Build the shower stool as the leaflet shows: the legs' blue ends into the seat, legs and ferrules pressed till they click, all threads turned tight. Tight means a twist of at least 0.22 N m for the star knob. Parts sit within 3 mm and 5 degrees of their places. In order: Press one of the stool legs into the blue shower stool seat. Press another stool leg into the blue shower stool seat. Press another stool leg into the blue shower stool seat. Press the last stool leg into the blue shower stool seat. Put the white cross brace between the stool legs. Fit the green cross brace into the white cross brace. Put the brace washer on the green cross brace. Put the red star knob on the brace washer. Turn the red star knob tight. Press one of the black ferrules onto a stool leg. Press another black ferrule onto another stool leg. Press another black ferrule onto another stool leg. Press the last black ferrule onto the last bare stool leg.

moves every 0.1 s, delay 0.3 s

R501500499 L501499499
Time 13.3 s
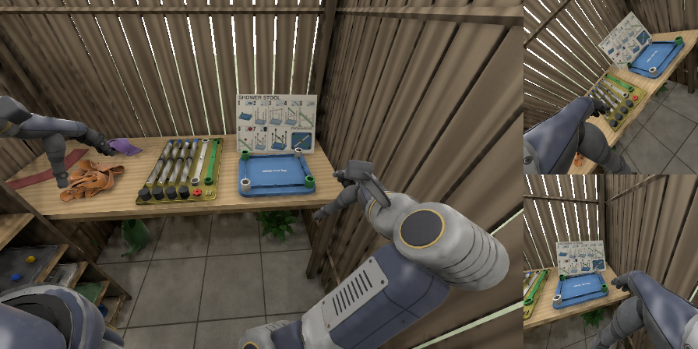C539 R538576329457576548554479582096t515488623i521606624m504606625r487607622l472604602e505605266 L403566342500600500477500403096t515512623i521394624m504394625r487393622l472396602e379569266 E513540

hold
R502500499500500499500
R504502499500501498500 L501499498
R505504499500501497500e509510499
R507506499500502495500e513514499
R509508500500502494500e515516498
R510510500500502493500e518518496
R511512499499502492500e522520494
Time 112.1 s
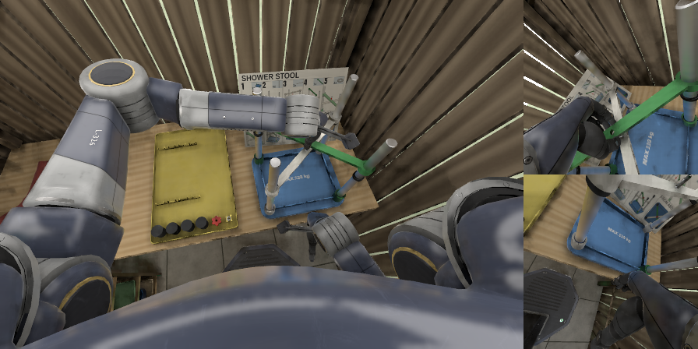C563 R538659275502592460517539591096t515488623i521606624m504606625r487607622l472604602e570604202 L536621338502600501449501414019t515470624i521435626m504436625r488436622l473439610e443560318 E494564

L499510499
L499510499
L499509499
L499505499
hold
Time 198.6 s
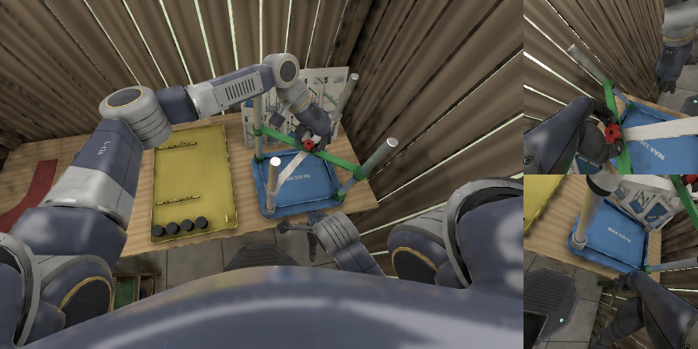C563 R538659275502592460517539591096t515488623i521606624m504606625r487607622l472604602e570604202 L536624338500600500406500533034t516479625i524430625m506430625r490459558l478460552e443571317 E494564

Lr500500502
Lr500500502
Lt499501500i500498500m500499500r500500502l500500501
L500499499500490500500t499505500i499495500m500495500r500500502l500500501
L500499500500477500500r500500502l500500502
L499499499500468500500r500500502
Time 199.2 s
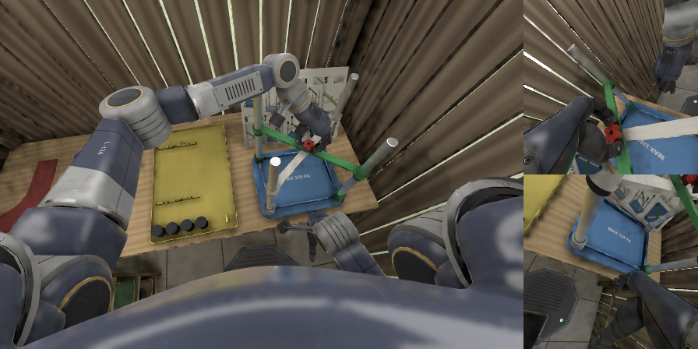C563 R538659275502592460517539591096t515488623i521606624m504606625r487607622l472604602e570604202 L536624338500600500406500533035t516479625i524429625m506428625r490460562l479461557e443571317 E494564

L498499499500465500500t500501500r500500502e482484501
L499499499500464500500t500495500i500503500m500504500r500500502
L500500499500464500500t500493500i500504500m500505500e495495500
L501500498500464500500i500504500m500505500e502517497
L500500499500463500500t500495500i500504500m500505500e509526496
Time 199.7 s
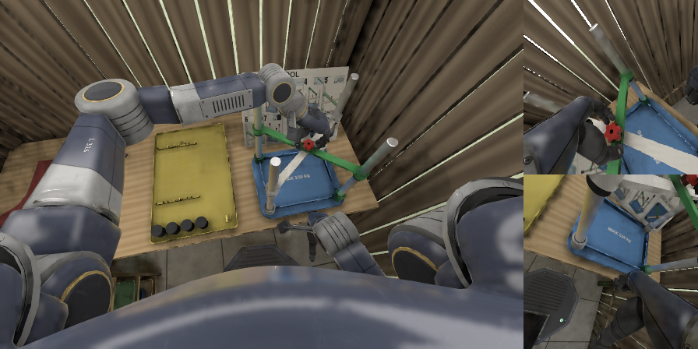C563 R539659275502592460517539591096t515488623i521606624m504606625r487607622l472604602e571604202 L536624339499600500401499484045t515483625i523424625m506423626r490460565l478461559e436568317 E494564

L500499500500462500500t500500499i500504500m500506500
L500499499500466500500i500504500m500506500
L499499499501477500500t500498499i501500500m500501499
L499500499500488500500t501488498i500504499m499505498r500500498l501500499
L498500499500495500500t502481496i499506498m499508496r500500497l501500497
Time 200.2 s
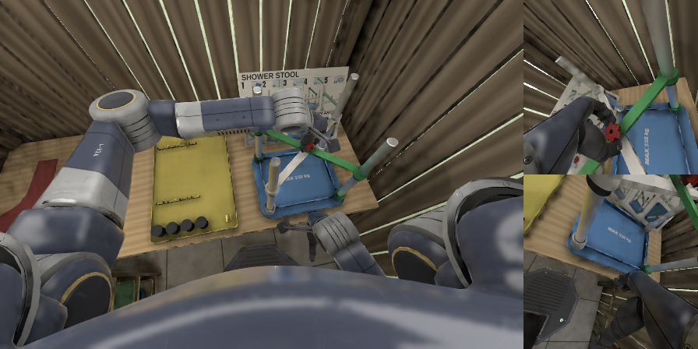C563 R539659275502592460517539591096t515488623i521606624m504606625r487607622l472604602e571604202 L536624339500600500433500426032t515477624i523430625m507431626r490460566l478461560e438573316 E494564

Lt502488498i499504499m499506498
Lt501488497i499504499m500508497r500500497l501500497
L499499500500506500500t500486497i499507499m500509497r500500497l500500498
L499499499500523501500t500483495i499508498m500510496l500500498
L499500499500537500500m500509497r500500497l500500498
